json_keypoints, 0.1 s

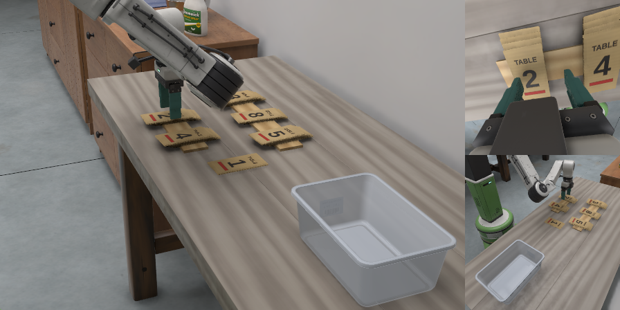R 606 258 849, 0 -1 -100, -2 -100 1, 76. Base. Camera 113 -1283 1498, 36 82 -44, 92 -40 0
{"arm": {"points": [605.6, 259.1, 969.3, 606.6, 305.8, 848.9, 605.0, 210.2, 849.7]}, "base": [0.0, 0.0, 0.000]}

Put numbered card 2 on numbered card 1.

{"arm": {"points": [600.9, 276.7, 968.9, 602.0, 324.2, 848.8, 600.5, 228.6, 849.1]}, "base": [0.0, -0.1, 0.000]}
